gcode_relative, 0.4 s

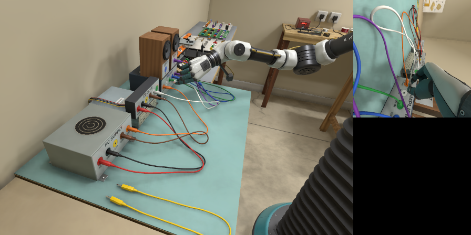R 598 -484 74, 72 -40 -56, 52 85 7, 0, tips 12 38 125, 16 58 126, 7 45 63, -10 43 56, -22 42 51. Base. Camera 806 275 464, -21 -78 -59, -97 22 6

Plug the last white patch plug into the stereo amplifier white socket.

G91 G1 X11.8 Y-11.4 Z-15.7
M100 (thumb) -0.7 -9.2 3.2
M100 (index) -0.8 8.6 3.8
